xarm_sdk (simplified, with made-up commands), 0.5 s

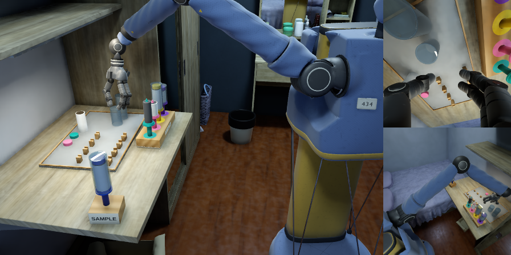R -212 -1046 1008, 26 -11 -96, 57 82 6, 53, tips 0 -39 177, 15 37 178, -15 37 178. Base. Camera 1242 -714 1658, -88 1 -48, 3 100 -2
arm.set_servo_cartesian([-211.7, -1046.1, 1007.5, 176.5, 15.9, 144.0])
arm.set_gripper_position(296)
arm.move_thumb(0.0, -38.6, 176.8)
arm.move_index(15.2, 36.9, 178.1)
arm.move_middle(-15.2, 36.8, 177.9)
base.move(0.0, 0.0, 0.0)

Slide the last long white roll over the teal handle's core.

arm.set_servo_cartesian([-234.9, -1127.0, 988.2, 175.9, 17.4, 142.3])
arm.set_gripper_position(297)
arm.move_thumb(0.0, -38.4, 176.8)
arm.move_index(15.2, 37.0, 178.1)
arm.move_middle(-15.2, 36.7, 177.9)
base.move(0.0, -0.1, 0.0)
